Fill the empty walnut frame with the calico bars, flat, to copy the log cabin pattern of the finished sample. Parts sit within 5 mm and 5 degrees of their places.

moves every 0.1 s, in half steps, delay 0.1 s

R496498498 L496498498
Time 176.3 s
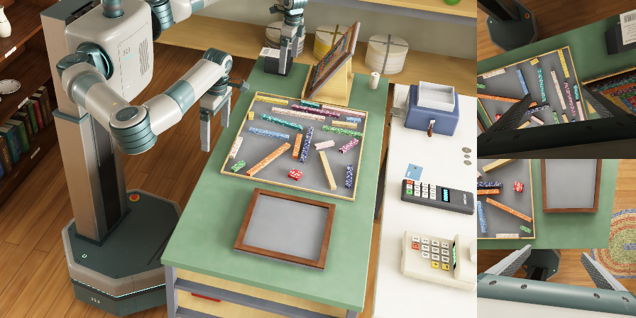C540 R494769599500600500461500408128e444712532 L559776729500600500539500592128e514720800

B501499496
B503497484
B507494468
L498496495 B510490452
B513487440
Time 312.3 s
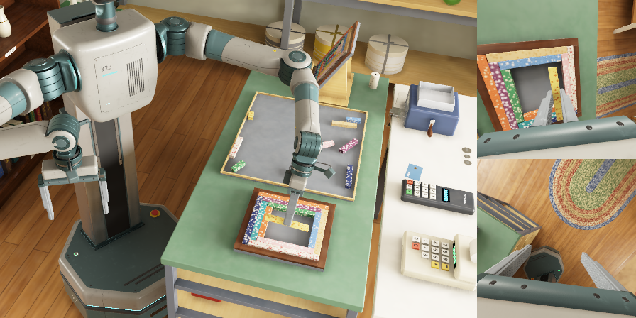C540 R408769511499600500402500478128e325718512 L553817554486595473479470407018e557737658

L497534474
hold
hold
hold
hold
hold
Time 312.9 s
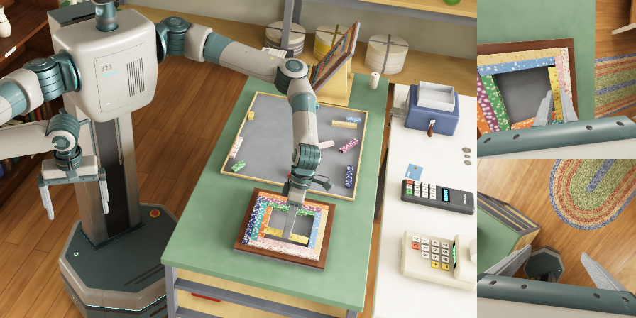C540 R408769512500600500402500478128e325718512 L553822548486595472479469407018e554741651

hold
hold
L500498504
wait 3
L508498502495500484500
L517500502492500471500
L515506501492500471500
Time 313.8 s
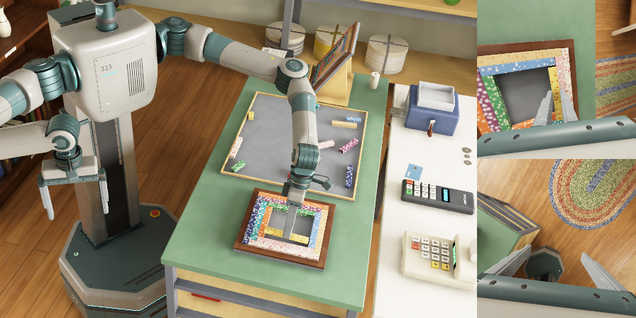C540 R408769512499600500402500478128e325718512 L553823549489595471478469407018e554741651

L507512504
L494512504
L484510505
L484506505499500502500
L490504506500500504500
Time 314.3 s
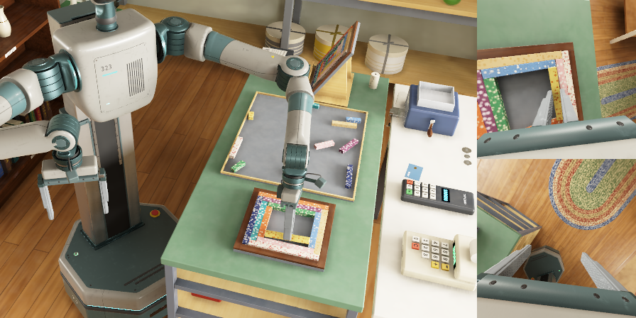C540 R408769512499600500402500478128e325718512 L554825549499595469475469408018e555740653

L495508504501500507500
L498512504502500510500
L498514504504500511500
L499512502
L497508501502500505500
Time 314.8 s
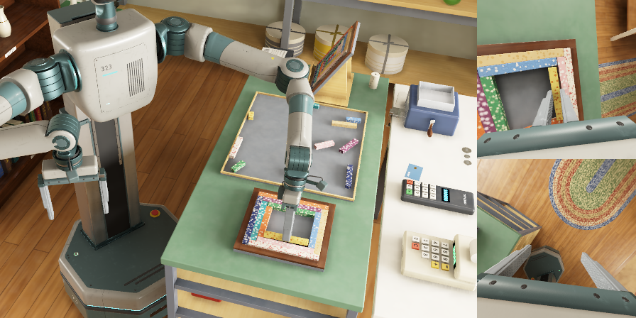C540 R408769512499600500402500478128e325718512 L553827549494595469477469408018e555742653

L497502501
hold
hold
L498498504500500500511
hold
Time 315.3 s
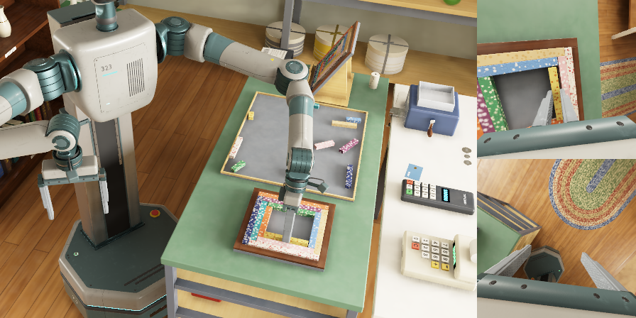C540 R408769512499600500402500478128e325718512 L553828549493595470477469408019e554743652

hold
hold
L500496500
L497494492
L495490484
L495492484
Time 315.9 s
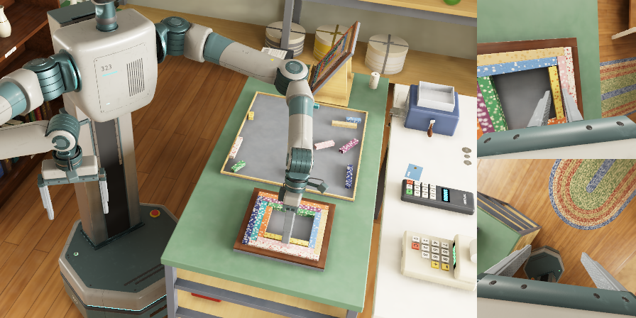C540 R408769512500600500402500478128e325718512 L553827548493595470477469408029e554743652

L497494492
L500496504
L504494513
L511472522e508480515
L523448530500502500500
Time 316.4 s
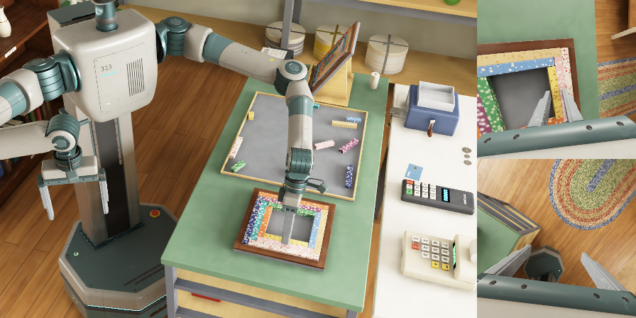C540 R408769512500600500402500478128e325718512 L553826547493595470477469408029e554742651

L544430545501510498500
L565428567501518494500
L583438585503530490500
L594450602505538487500
L598468612506544488500
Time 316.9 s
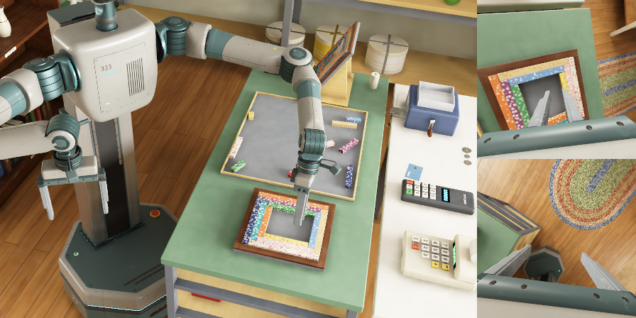C540 R408769512500600500402500478128e325718512 L564814559493596472466471411029e557735660

L597482619507546486500
L590492622506546488500
L583496628506546488500
L574498636506546488500e510492586
L563498642506548488500
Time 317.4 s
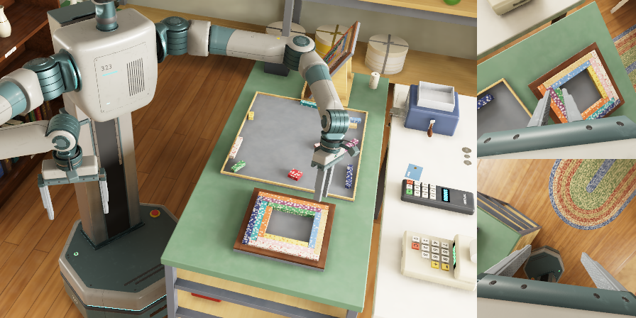C540 R408769512500600500402500478128e325718512 L582811583494597478437479425029e561733677

L546498647506548488500
L527500650508548488500
L502500651508548488500
L476500649507548490500
L449498640509548491500
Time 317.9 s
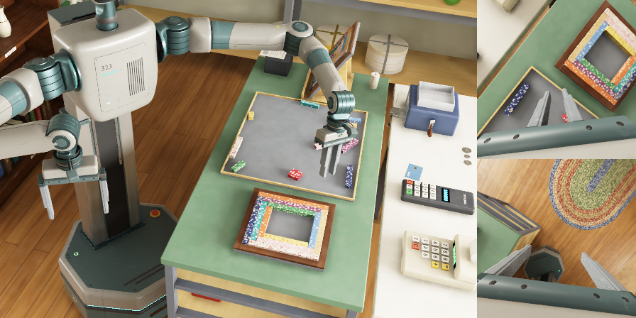C540 R408769512499600500402500478128e325718512 L589811613496599484414489450029e561731699

L427498631508546493500e477490616
L406498618508546493500
L391498608510548494500
L381498597510548494500
L373498586509548496500
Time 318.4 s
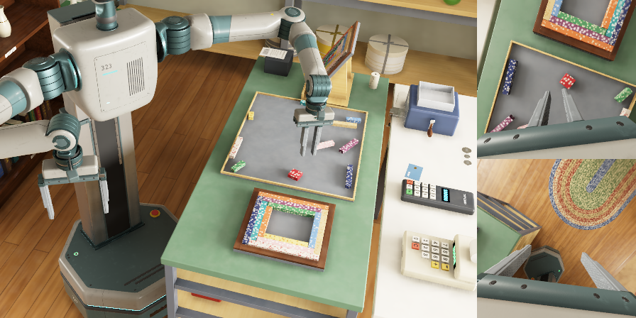C540 R408768512499600500402500478128e325718512 L573811638498600491402496480029e556730724

L366498578509548496500
L362498569510548498500
L360498563510544498500
L359500556509538500500
L369500550507530499500
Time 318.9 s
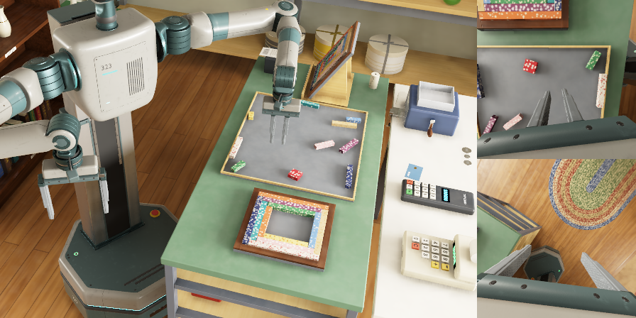C540 R408768512499600500402500478128e325718512 L546811652500600497401500513029e550730738

L385500540504524500500
L424498526
L458498512
hold
hold
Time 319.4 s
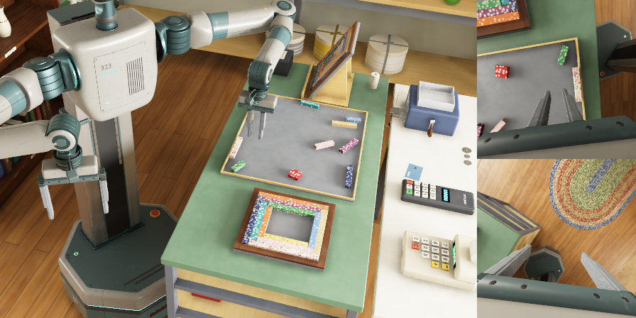C540 R408769512499600500402500478128e325718512 L529811658500600499403500526029e549731740

hold
L499498502
B496498500
B485491500
B472484500
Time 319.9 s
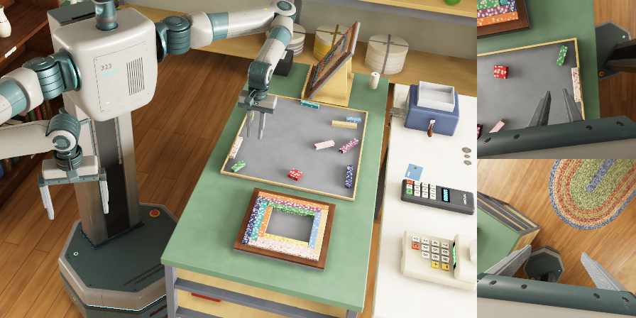C540 R408769512499600500402499478128e324718512 L528812658499600500403500526029e548731740

B464479499
B466480499
B477486499
hold
hold
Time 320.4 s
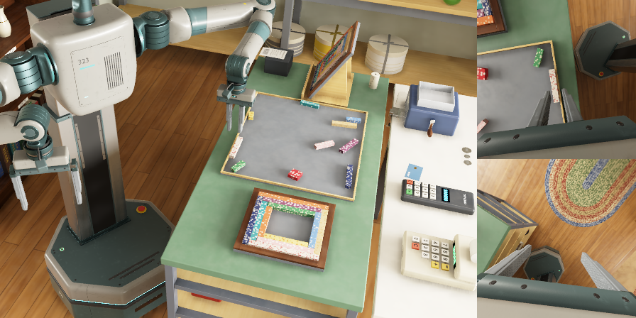C540 R388768518501600500402501479128e308718518 L509810665501600499403501526029e532731746

hold
hold
hold
hold
hold
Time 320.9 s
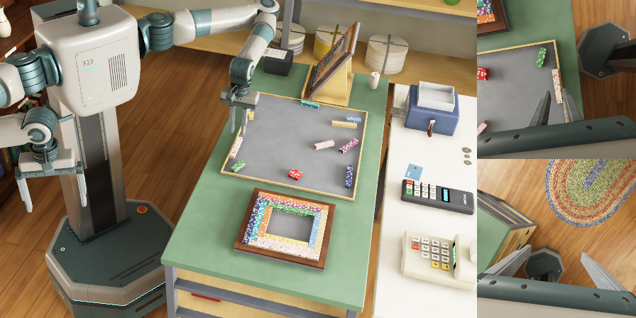C540 R391768518499600500402499478128e308718518 L512811664500600500403500526029e533731746

hold
hold
hold
hold
L496498503
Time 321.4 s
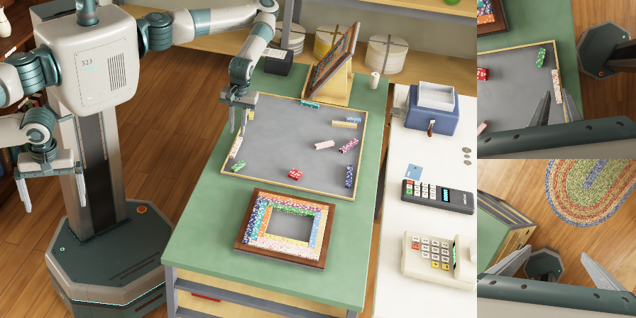C540 R391769517499600500402499478128e308718518 L512811664500600500403500526029e532731746

hold
L499512502
L498536504
L498558504
L497566505
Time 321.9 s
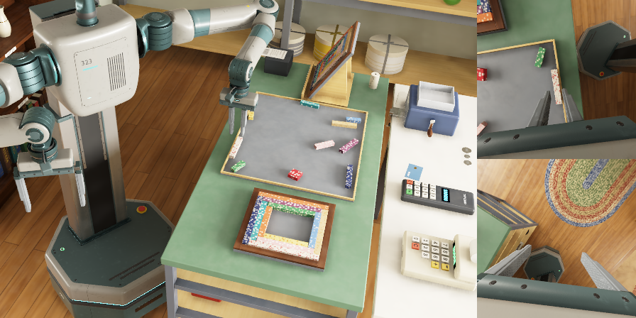C540 R391769517499600500402500478128e308718518 L512814664500600500403500526029e533732745

L498554504
L498532504
L497514501
hold
hold
